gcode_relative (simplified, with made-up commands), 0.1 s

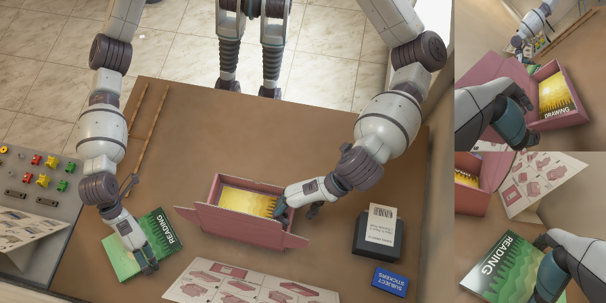R 859 -110 809, 5 -2 -100, 70 71 2, 119, tips 22 -27 144, 30 143 146, 6 144 147. L 691 328 942, 26 0 -96, -34 94 -9, 46, tips 22 -25 153, 30 -91 155, 6 -91 154. Base. Camera 1055 334 2087, -40 -19 -90, -28 96 -8

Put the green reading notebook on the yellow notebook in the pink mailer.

T1 G91 G1 X-2.7 Y-2.6 Z0.0 A0.0 B-0.1 C-4.4 S119.0
T2 G91 G1 X0.0 Y0.0 Z0.0 A0.0 B0.0 C0.0 S45.9
